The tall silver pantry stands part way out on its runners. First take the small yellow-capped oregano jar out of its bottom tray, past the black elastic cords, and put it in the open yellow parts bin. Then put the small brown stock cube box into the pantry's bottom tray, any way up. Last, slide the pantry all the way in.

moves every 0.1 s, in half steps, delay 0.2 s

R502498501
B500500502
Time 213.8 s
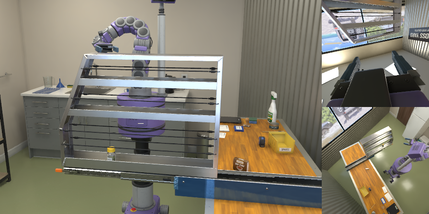C515 R423538719544507410590503544094e431502809

B501502507
B501503514
B502505521
B503507527
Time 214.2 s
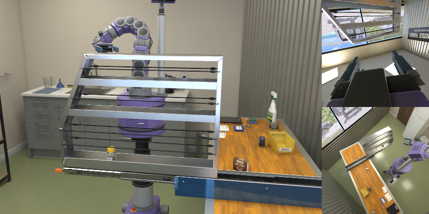C515 R425538718546507411589503546094e431502808

B503508534
B503509541
B504511547
B505512552
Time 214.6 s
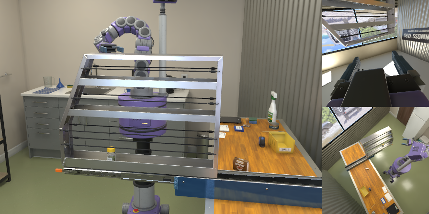C515 R434538714553507416585503553094e433502804

B505513557
B505514562
B505516567
B506517571
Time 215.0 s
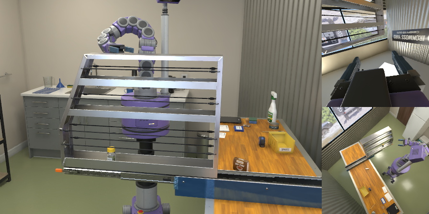C515 R452538707566507425575503567094e435502797

B506518574
B506518577
B506518579
B506519581
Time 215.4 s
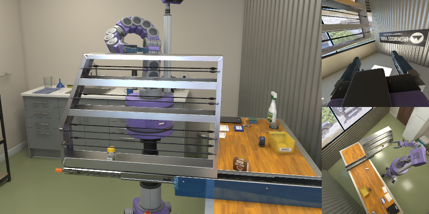C515 R477538703581507442558503581094e441502787

B507520583
B507519583
B506519583
B506520582
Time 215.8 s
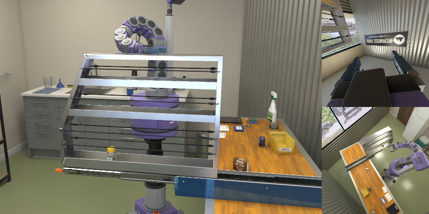C515 R506538705593507464536503593094e450502777

B507519581
B506519580
B506518578
B506517574
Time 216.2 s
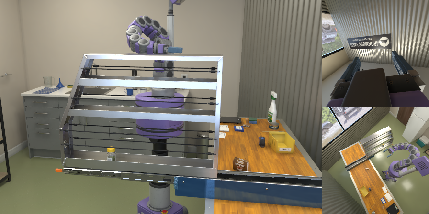C515 R534538714599507488511503599094e461502770

B506517571
B505516568
B505515563
B505514558
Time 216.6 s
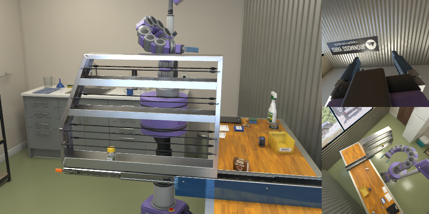C515 R556538728599507511489503599094e473502766

B505512553
B504511548
R498498499 B503510542
B503508535
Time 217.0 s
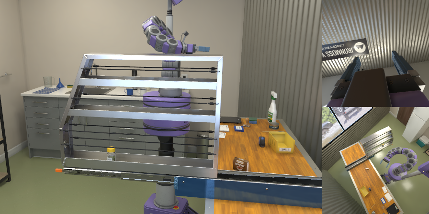C515 R572538744595507530470503595094e484502765

B503506528
B502505522
B501504516
B501502508
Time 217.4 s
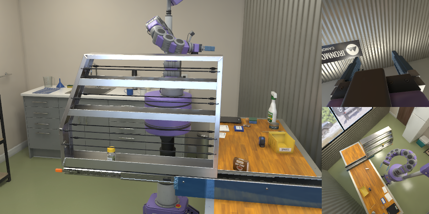C515 R578538752592507537462503593094e488502766

hold
hold
hold
hold
